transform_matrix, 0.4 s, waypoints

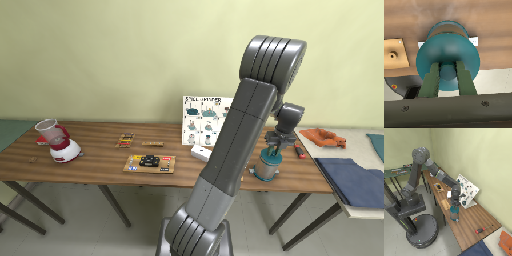R 436 -358 157, 0 0 -100, -1 -100 0, 23. Base. Camera -86 4 739, 77 3 -64, 4 -100 0
matrix: 1.000 -0.005 0.003 0.436 -0.005 -1.000 0.000 -0.358 0.003 0.000 -1.000 0.157; gripper: 0.023
base: 0.000 0.000 0.000

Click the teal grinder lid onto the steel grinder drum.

matrix: 1.000 -0.006 0.001 0.435 -0.006 -1.000 0.004 -0.358 0.001 -0.004 -1.000 0.150; gripper: 0.015
